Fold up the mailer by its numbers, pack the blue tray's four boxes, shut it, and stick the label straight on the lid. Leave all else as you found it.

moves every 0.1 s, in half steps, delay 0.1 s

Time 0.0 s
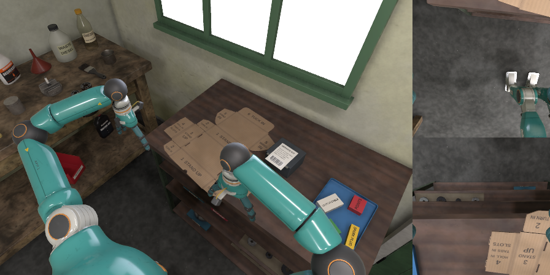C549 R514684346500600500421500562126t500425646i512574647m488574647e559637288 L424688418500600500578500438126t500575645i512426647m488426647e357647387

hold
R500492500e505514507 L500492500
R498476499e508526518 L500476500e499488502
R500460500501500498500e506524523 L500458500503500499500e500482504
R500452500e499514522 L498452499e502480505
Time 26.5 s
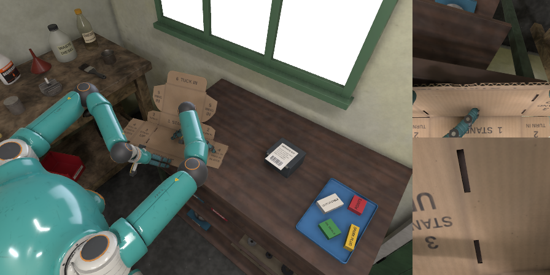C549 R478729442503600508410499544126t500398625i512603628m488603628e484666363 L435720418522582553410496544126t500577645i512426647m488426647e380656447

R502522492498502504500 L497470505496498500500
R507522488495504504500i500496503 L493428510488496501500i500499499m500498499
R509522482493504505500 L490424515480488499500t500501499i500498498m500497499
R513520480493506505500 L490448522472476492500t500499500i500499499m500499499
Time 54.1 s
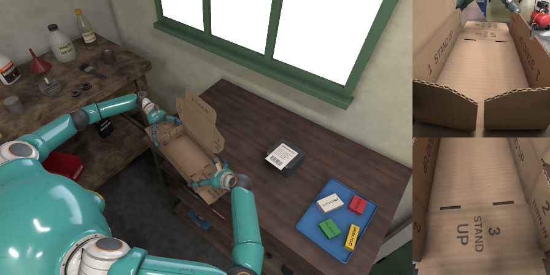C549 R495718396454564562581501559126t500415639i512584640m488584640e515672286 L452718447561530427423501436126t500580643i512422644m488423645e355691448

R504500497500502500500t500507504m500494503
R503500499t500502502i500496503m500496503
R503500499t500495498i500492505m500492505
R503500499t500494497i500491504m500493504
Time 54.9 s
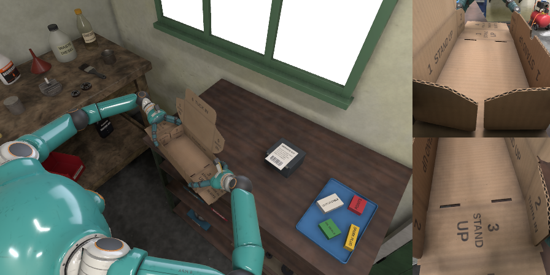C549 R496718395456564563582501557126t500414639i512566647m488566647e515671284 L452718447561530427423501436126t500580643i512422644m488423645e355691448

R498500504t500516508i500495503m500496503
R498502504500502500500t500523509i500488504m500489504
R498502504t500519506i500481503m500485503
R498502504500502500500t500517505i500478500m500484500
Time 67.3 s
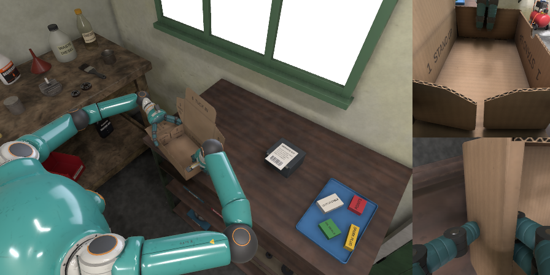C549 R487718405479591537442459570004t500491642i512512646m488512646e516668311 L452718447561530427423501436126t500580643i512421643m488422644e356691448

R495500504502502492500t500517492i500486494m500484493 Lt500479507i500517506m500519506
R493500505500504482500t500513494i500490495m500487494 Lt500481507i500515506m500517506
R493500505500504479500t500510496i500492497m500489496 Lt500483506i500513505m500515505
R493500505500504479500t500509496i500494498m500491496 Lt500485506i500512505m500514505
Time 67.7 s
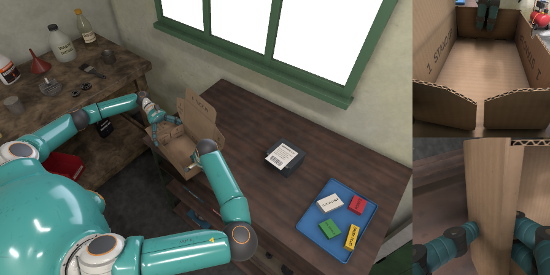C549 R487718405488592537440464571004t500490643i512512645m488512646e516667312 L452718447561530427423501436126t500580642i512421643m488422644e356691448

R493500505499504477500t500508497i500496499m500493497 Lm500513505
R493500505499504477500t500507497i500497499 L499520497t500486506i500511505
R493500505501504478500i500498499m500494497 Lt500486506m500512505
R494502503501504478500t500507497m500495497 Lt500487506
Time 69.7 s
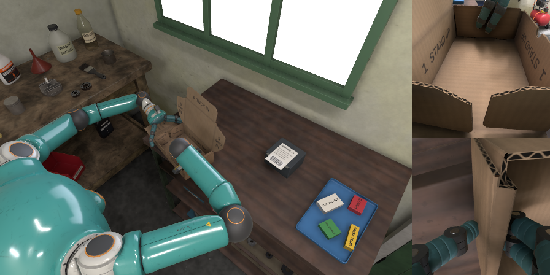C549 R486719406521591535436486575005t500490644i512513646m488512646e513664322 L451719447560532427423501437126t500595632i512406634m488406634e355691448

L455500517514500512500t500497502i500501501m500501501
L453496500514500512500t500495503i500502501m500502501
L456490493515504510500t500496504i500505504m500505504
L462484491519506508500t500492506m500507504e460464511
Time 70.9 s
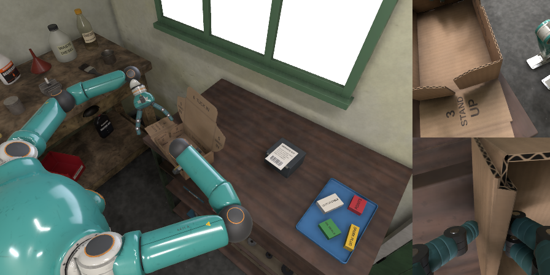C549 R486719406522591535435486575005t500490644i512513646m488512646e513664322 L435705451534574442407518468126t500577644i512424646m488424645e347670454

L518478496529530497500t500497501i500507501m500506501
L529486488528532494500t500491501i500509502m500508502
L535490485526534494500t500490501i500507501m500507501
L538492484525534495500t500489500i500509500m500509500e549478492
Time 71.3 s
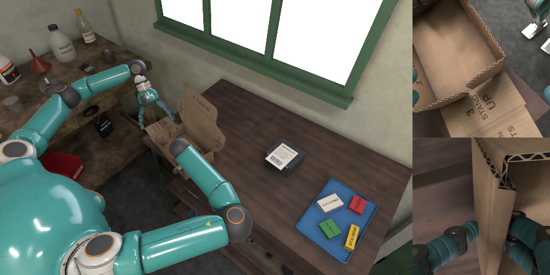C549 R486719406522591535436486575005t500490644i512513646m488512646e513664322 L440700450524584451403525496122t500570646i512431647m488431647e355664454

L538494484525534495500t500495500i500501500m500501500e546476490
L539494482524534493500t500500501i500503501m500502501
Rt500508496m500493498 L538492484524534493500t500503500i500503500m500503500
L538494484526534494500t500494500i500511500m500511500
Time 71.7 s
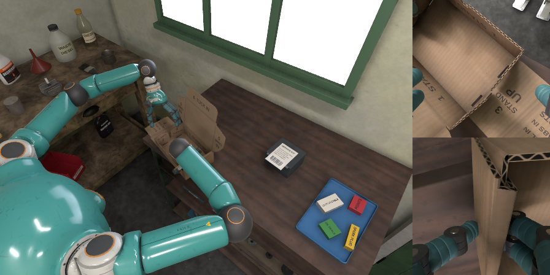C549 R486718406522591535436486575005t500490644i512513646m488512646e513664322 L448699447516591463407527526112t500564646i512436647m488435647e366660452

L539494482525532495500t500490499i500510499m500510499
L541496479522530496500t500490499i500510499m500511499
L545496472520526497500t500493499i500504500m500505500
L549498463518522500500t500495500i500505500m500506500
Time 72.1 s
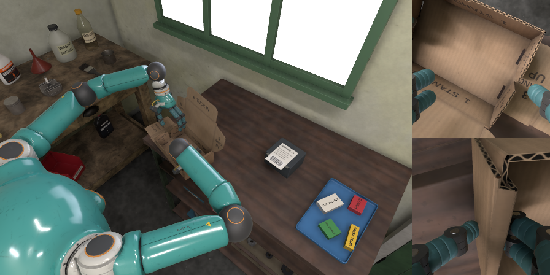C549 R486719406522591535436486575005t500490644i512513646m488512647e513664322 L457698443512596476418523552089t500554646i512448646m488448646e376657449

L554500459517518502500t500494500i500506500m500506500
L558500456516516504500t500493500i500509500m500509500
L556500455515516506500t500492500i500505500m500505500
L554502454516516504500t500492500i500508500m500505500e565480451
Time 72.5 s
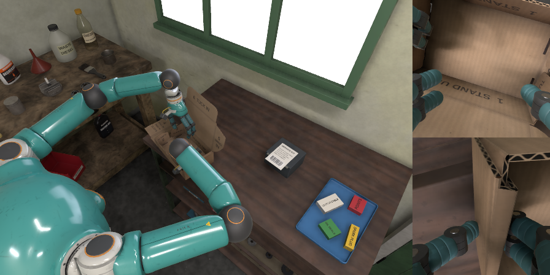C549 R486719406522591535436486575005t500490644i512513646m488512647e513664322 L469698434507599487426514566075t500547646i512455646m488455646e390654441

L556502455516516504500t500493500i500505500m500505500e561480444
L555502457514516503500t500494500i500508500m500509500e563484438
L550506457512514504500t500496500i500505500m500505500
L544512460510510503500t500492500i500508500m500508500
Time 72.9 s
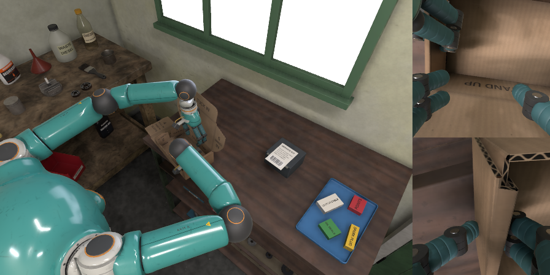C549 R486718406522591535435486575005t500490644i512513646m488512647e513664322 L481699424502600497435504576059t500539646i512462647m488462646e404650429

L534526466506506501500t500495500i500505500m500505500
L527530471t500495500i500505500m500505500
L515520485t500495500i500505500m500505500
L506506494t500498500i500501500m500501500
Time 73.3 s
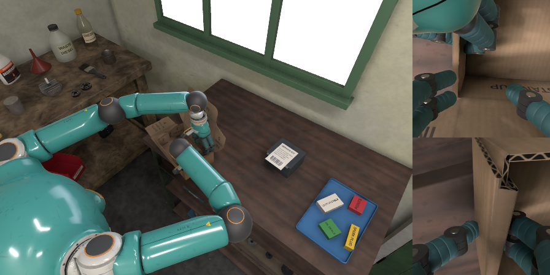C549 R486719406522591535436486575005t500490644i512513646m488512647e513664322 L488704417501600501438500578047t500533646i512468647m488468646e413652418

L500500500t500494499i500504500m500504500
Lt500498500i500501500m500501500
Lt500495499i500504499m500504499
Lt500501500i500501500m500501500
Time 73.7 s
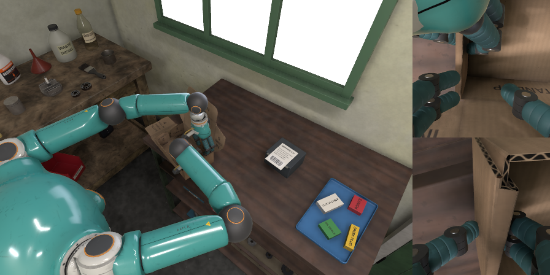C549 R486719406522591535435486575005t500490644i512513646m488512647e513664322 L488704417501600501437500578040t500528645i512471647m488471646e413652418

R498500499 L498500499
L498498499
R499500497
hold
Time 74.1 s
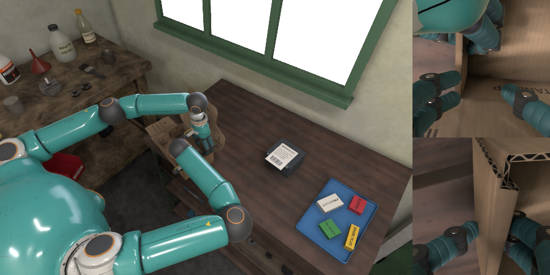C549 R486719406522591535435486575005t500490644i512513646m488512647e513664322 L488704417501600501437500578039t500529645i512472647m488472646e413652418

R500500500
hold
R500502500 L498508499
R498510499 L496522498500502500500
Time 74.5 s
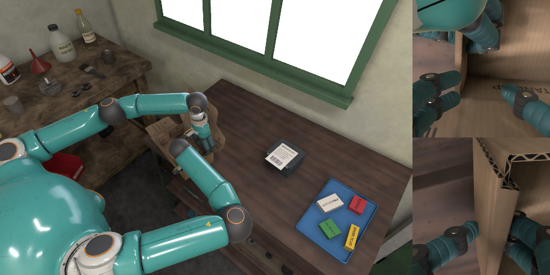C549 R486719405522591535436486575005t500490644i512513646m488512647e513664322 L488704417501600501437500578040t500529645i512472647m488472646e413652418

R497516501500502500500 L496528500500504500500
R497518501 L497524501
R496522500497502501500t500507497i500498500m500492497 L498522504
R496528500 L495528504i500499501
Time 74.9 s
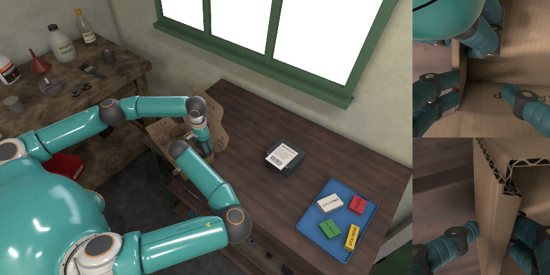C549 R486720405523591536436486576004t500491643i512513646m488513646e513665322 L488708417502600500439501579039t500529645i512473646m488472646e412654419

R496528500 L494528506
hold
R497516501 Li500498503m500500501
hold
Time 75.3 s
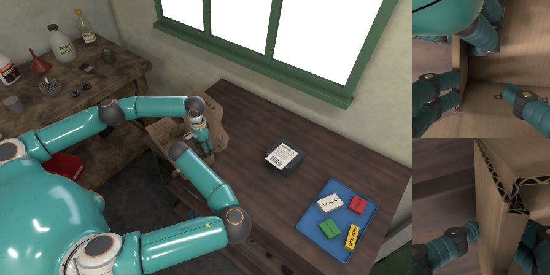C549 R486722405523591535437486576004t500492643i512513647m488513646e513666322 L488708417504600499439503579039t500529645i512473645m488472646e411655421

hold
L494532506i500498503
L494536508
L494538508i500497504
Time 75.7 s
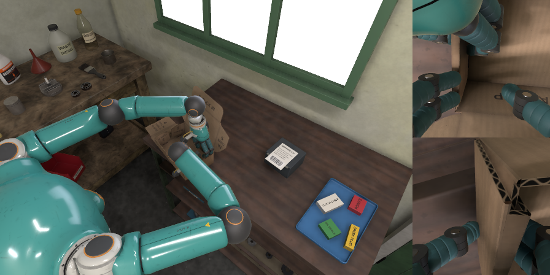C549 R486722405523591535437486576004t500492643i512513647m488513646e513666322 L488708417504600498439504579040t500529645i512473645m488472646e411655421

Lm500501501
hold
hold
Li500497504m500501501
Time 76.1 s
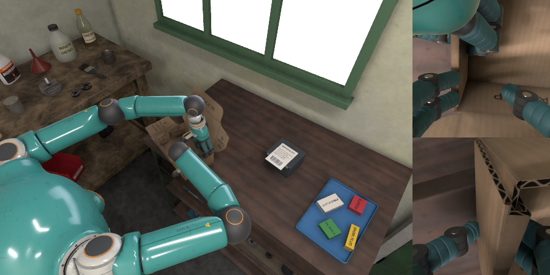C549 R486722405523591535437487576004t500492643i512513647m488513646e513666322 L487708417504600498439505579040t500529645i512472645m488471646e411656421

Rt500505498i500496499m500491496 L494530506
L497516505m500502501
L498504504i500498504
L499490502
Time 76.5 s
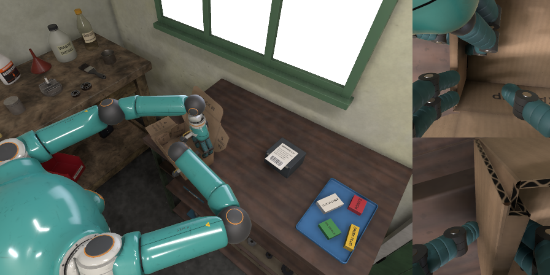C549 R486722405523591535437487576004t500491642i512513646m488512646e513666322 L487708417503600498439503579040t500529645i512471647m488471647e411655421

L500486500
Li500501499m500499499
L500498500i500502497
Li500502497
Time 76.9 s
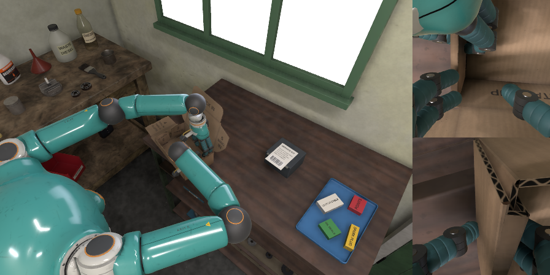C549 R486722405523591535437487576004t500491643i512513646m488512646e513666322 L487706417502600500439501579040t500529645i512471649m488473647e412654420

hold
hold
hold
L501504503
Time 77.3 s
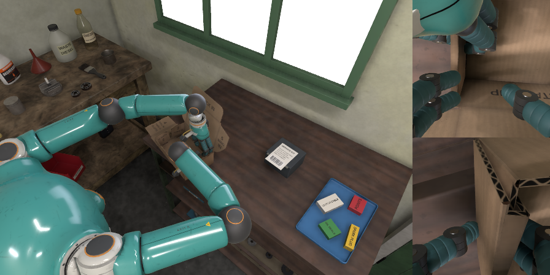C549 R486722405523591535437487576004t500491643i512513646m488512646e513666322 L487705417501600501439500579040t500529645i512472647m488472646e412654420

hold
hold
hold
Rt500508497i500495498m500490497 L502512501
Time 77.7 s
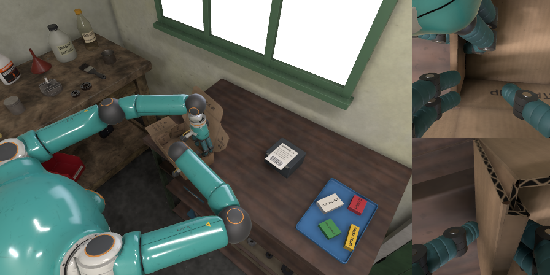C549 R486722405523591535437487576004t500491643i512513646m488512646e513666322 L487706417501600501439500579040t500529645i512472647m488472646e412654420

Rt500509497 L502524501
Ri500494498 L499524502
Rt500508497m500489496 L498522504
R498514499 L497528505
